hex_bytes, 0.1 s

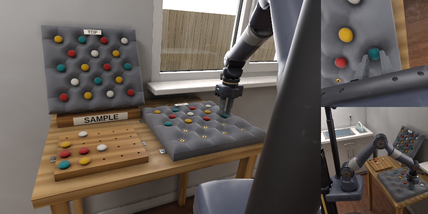R 298 324 794, -1 100 1, 93 0 37, 26. Base. Camera 359, 2 37 93, 100 -5 0

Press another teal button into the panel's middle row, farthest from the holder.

800800800800800800FF3800800800
